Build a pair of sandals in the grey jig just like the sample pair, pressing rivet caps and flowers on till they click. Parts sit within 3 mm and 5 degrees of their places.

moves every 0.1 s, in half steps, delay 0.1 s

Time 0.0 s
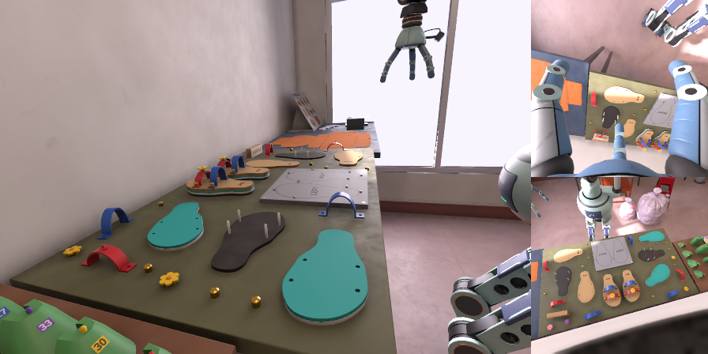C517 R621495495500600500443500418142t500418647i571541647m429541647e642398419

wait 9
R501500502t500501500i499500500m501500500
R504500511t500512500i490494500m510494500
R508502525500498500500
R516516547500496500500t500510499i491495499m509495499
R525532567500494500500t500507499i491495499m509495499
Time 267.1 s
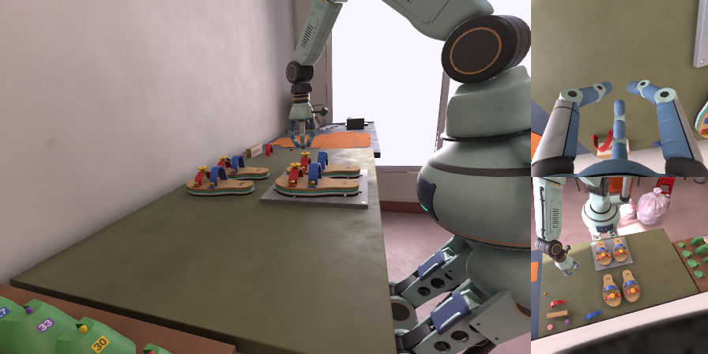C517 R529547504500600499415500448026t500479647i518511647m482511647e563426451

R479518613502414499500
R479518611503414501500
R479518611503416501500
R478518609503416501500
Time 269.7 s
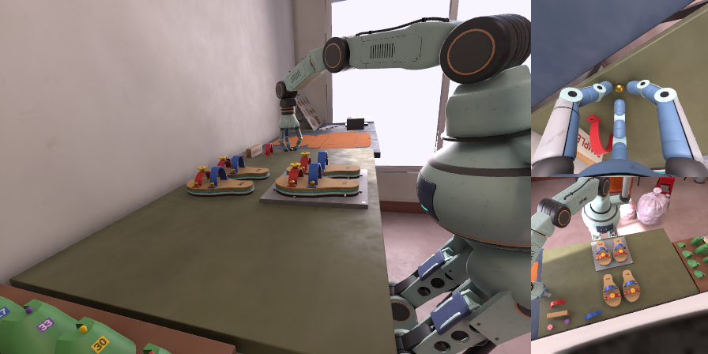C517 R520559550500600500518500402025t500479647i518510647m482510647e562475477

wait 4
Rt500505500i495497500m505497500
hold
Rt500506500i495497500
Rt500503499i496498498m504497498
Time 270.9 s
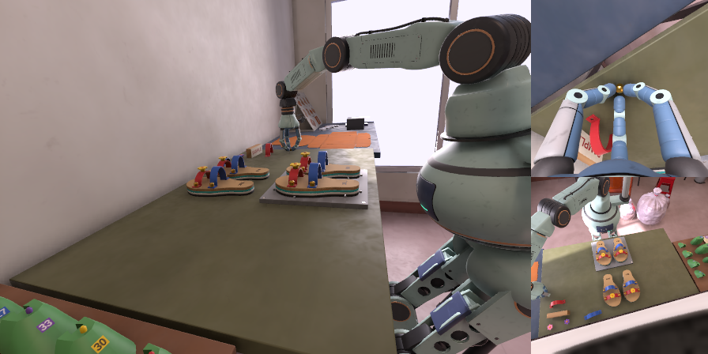C517 R520559550500600500518500402011t500486647i512508646m490506645e562475477

hold
R500498500i499497499
R500492500t500502499
R501484496m499501500
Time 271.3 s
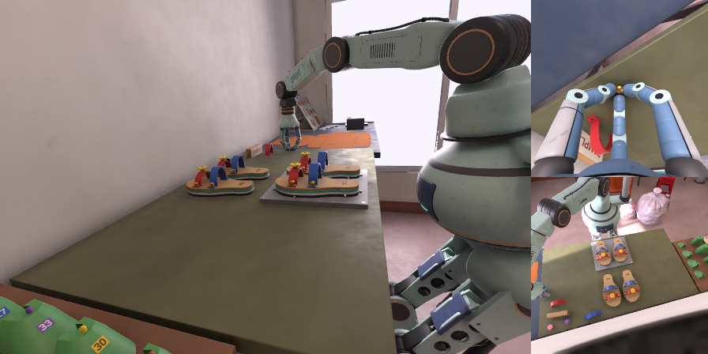C517 R520559550500600500518500402009t500486647i512508646m491505645e562474477

R501478485
R502474463500496500500
R506470437500492500500m501500500
R510466412500488500500t500503499
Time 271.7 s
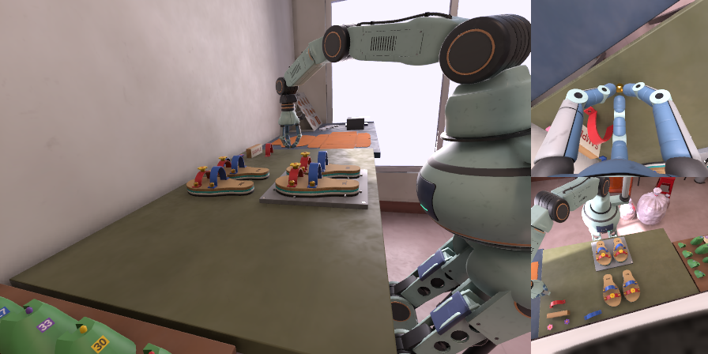C517 R521554544500600500520500402010t500486647i512507646m490506645e561458472

R512466392499486498500
R512468380499484498500
R513466377497484499500t500502499
R514466379497484499500m499500501
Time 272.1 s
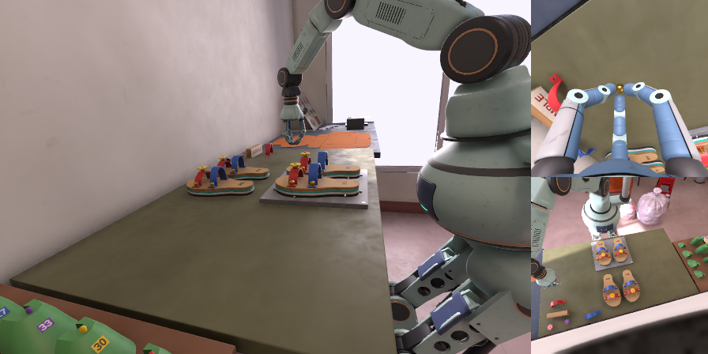C517 R523546520500600501531501405009t500486647i512508646m491505645e562433457

R513468377497484499500i499498500
R512468375497484499500
R513470377497486499500t500501499m499500500
R513474377497486499500i499498499m499501500
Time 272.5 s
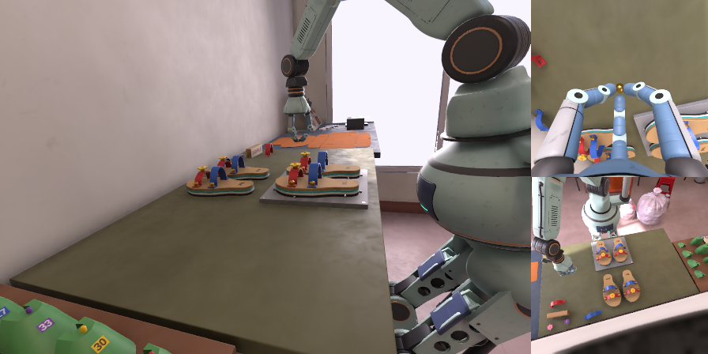C517 R526539493500600501542501409011t500486646i513508647m490506646e565416440

R513476377497484499500
R513480377497484499500i498498499
R512486380497484499500t500502499i497497498m501499499
R512492380497484499500
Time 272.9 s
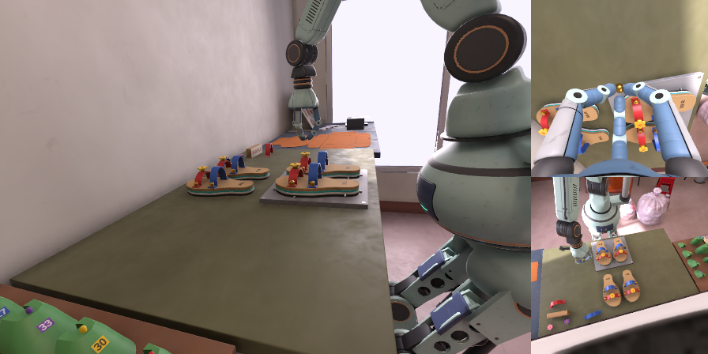C517 R529535470500600501551501414011t500485646i513508647m490506646e570408428

R511500378497484499500
R510508382497486499500t500503499
R511520395497488499500
R509530415497488499500i498497499m501500500
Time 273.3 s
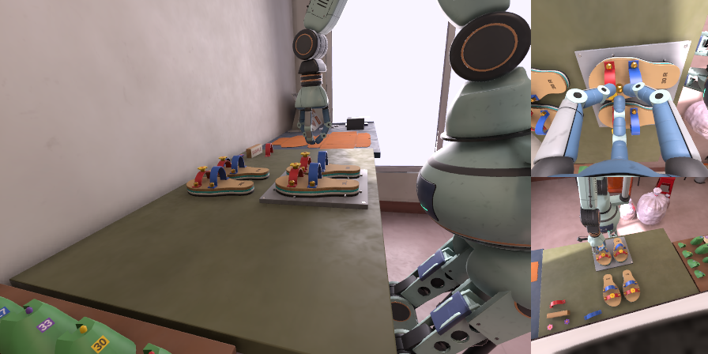C517 R532535441500600501562501421010t500486646i512507646m491505645e575402414

R505540441497492499500
R502542468498496501500
R500540487
R501532497
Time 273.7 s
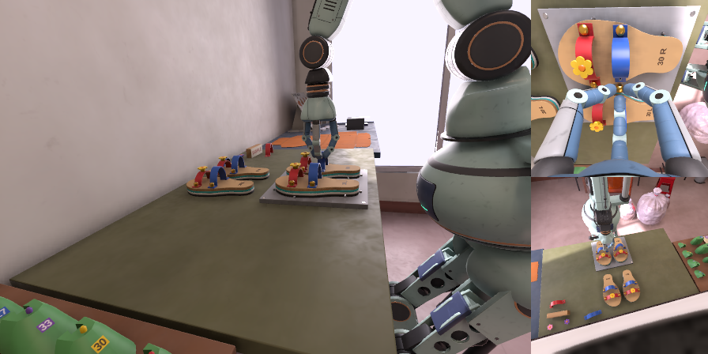C517 R533542430500600501566500424010t500486646i512508647m491505645e571403413

hold
R500504500
hold
hold
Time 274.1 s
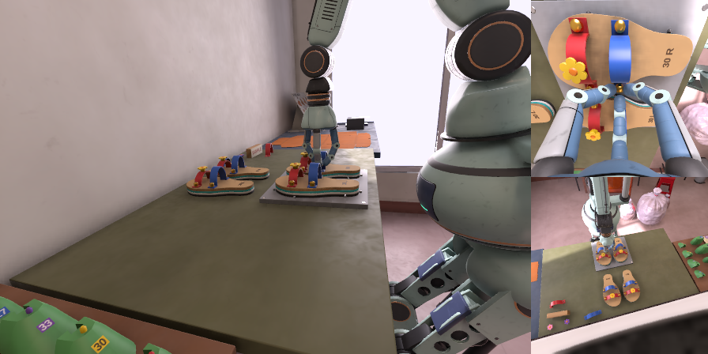C517 R534546429500600500566500425010t500486646i512508647m491505645e567405415

R500504500
R503510501
R503510501
R502508499
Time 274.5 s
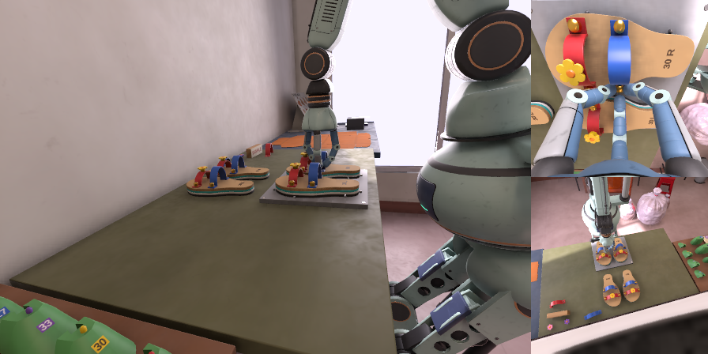C517 R534548429500600500566500425010t500486646i512508647m491505645e566406415

R500508500
R500508500
hold
hold
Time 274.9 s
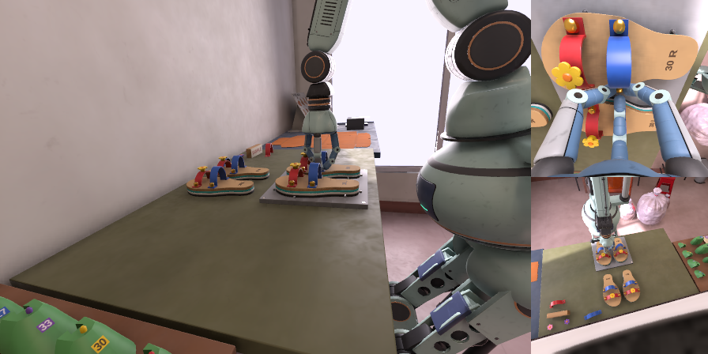C517 R534549429500600500566500424009t500486646i512508647m491505645e565407416

hold
R500500500t500501500i499498499
R500498500t500501500i500500501
R500494500t500498500i502501500m498501500
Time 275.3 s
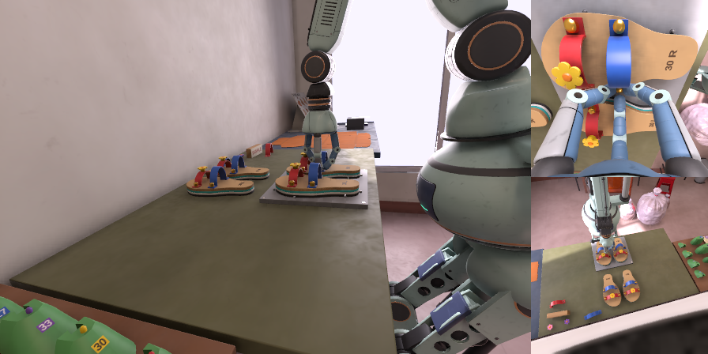C517 R534549429500600500566500425010t500486646i512508647m491505645e565407416

R500490500t500496500i504502500m496502500
R502488499
R504488501t500497500m496503501
R509492501i502501500m496502501
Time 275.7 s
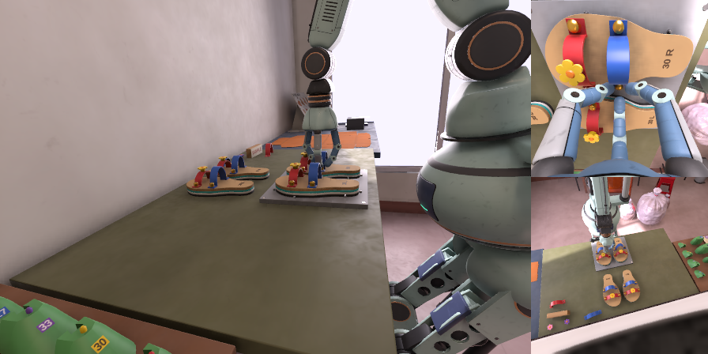C517 R534547429500600500566500425017t500482647i515509647m488507645e567406415

R511494501t500499500m496502501
R506496500t500499500
Rm498501501
hold
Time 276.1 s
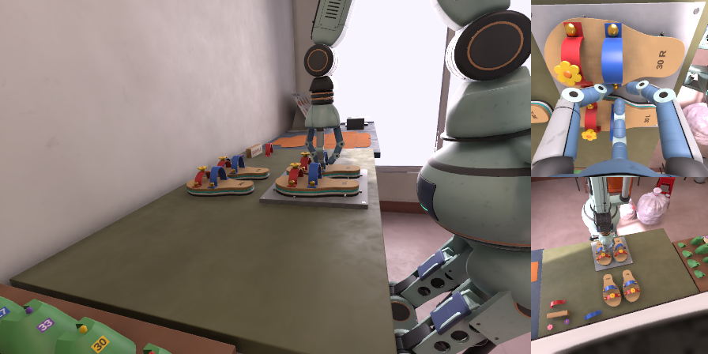C517 R536546429500600500566500424023t500480646i517510647m484510646e569405414

hold
Rt500505500i496497500m504498500
hold
Rt500505500i496497500m504497500
Rt500505500i495497500m504497500
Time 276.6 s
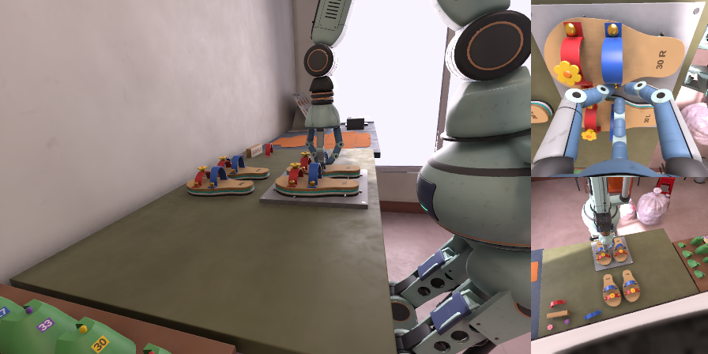C517 R536546429500600500566500424015t500485647i514508647m486508646e569405414

Rt500505500i495497500m504498500
Rt500505500i495497500m504498500
Rt500505500i495497500m505498500
Rt500505500i495497500m504497500
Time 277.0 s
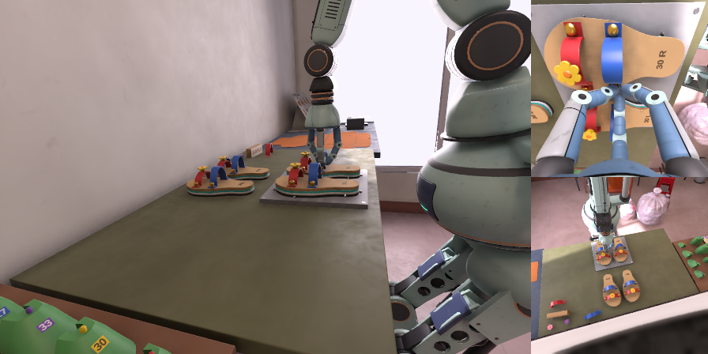C517 R536546429500600500566500424003t500491647i508505647m491505647e569405414

Rt500505500i495497500m505497500
Rt500502499i496498498m503498498
R500504500t500505498i493496496m506496497
R501512502t500506497i492495495m507496496
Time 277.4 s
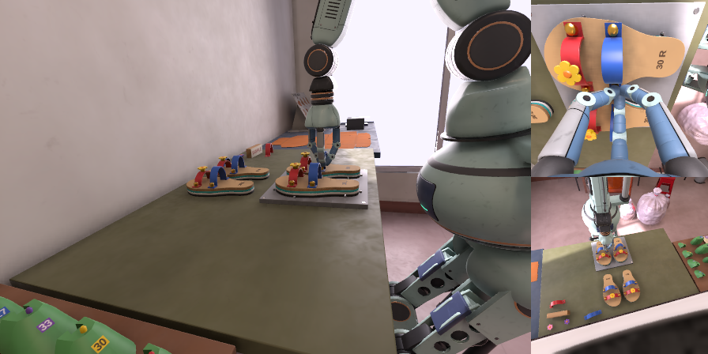C517 R536546429500600500566500424000t500493647i506504648m493504647e569405414

R499516503i493496496
R499520503499500498500t500506498i491494496m508495496
R501522502t500508496i487491492m512492493
Rt500508496i486490491m513491492
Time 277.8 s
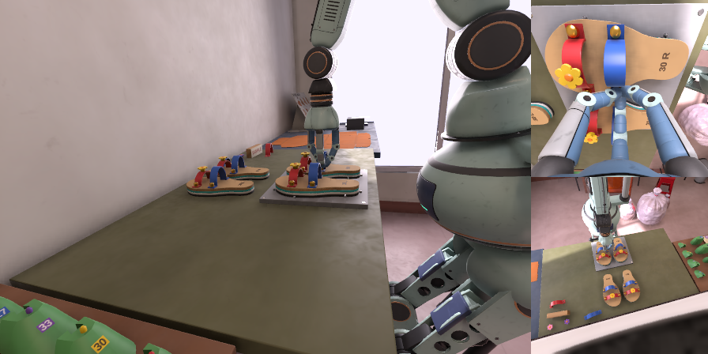C517 R535547430500600500566501424000t500496645i506506648m493506648e567405415

Rt500507497i487490491
Rt500506497i487491491
Rm512491492
R503512497t500501498i492494493m508494494
R506498494t500484502i508503499m492503499
R506486494t500471502i526514500m474514500
R504480499t500463501i529517501m469518501
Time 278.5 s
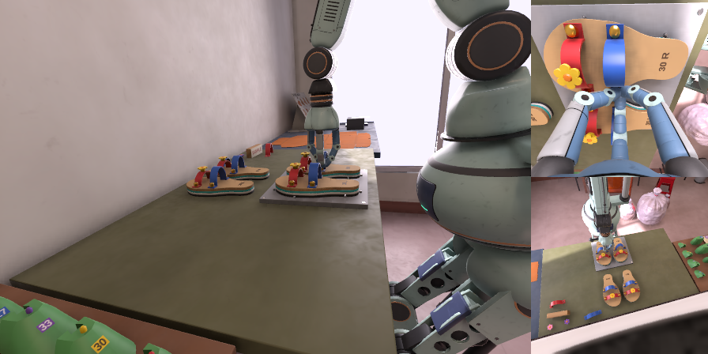C517 R536547430500600500566500425000t500492645i507505646m493505646e568405415

R500472500i526515501
R500462500t500484499i514508499
R500448500t500495500
R504440499t500499500i502501499
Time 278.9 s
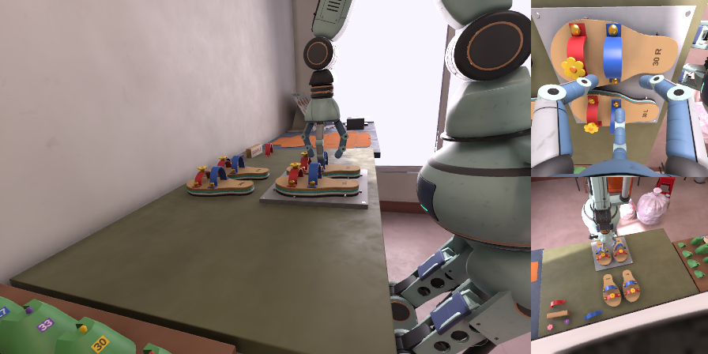C517 R536539429500600500566500425071t500456646i537522647m463522647e577401411

R511434494t500501501
R516430490t500501500i500499500m500499499
R521430487t500502500
R526432485t500501500
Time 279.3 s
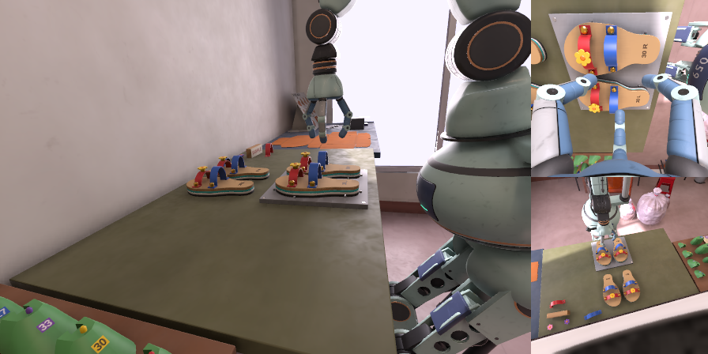C517 R539524428500600500565500424071t500456647i538522647m462522647e592395404

R528442484
R528456484
R525468485
R518480490
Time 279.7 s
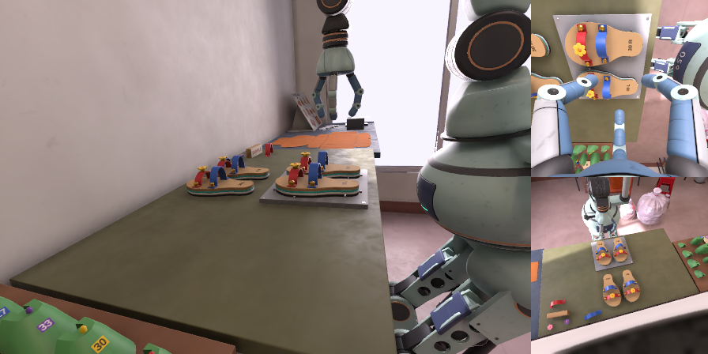C517 R545513424500600500566500424070t500457647i538522647m462522646e606393398

R511490494
hold
hold
hold
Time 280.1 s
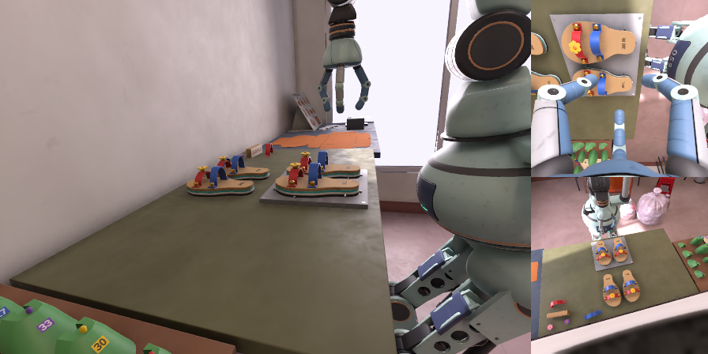C517 R547511423500600500566500424070t500457647i538522647m462522646e609393397

hold
hold
hold
hold
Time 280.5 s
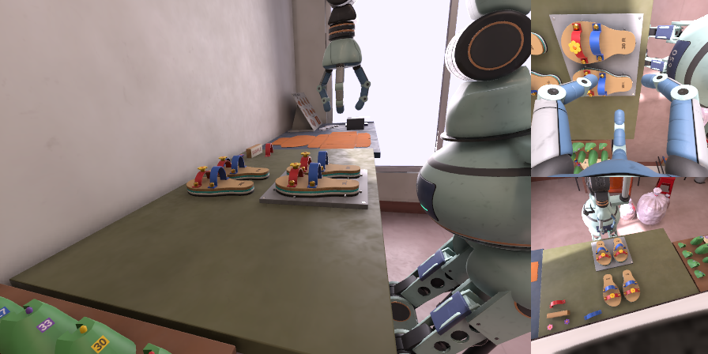C517 R547511423500600500566500424070t500457647i538522647m462522646e609393397

hold
hold
hold
hold
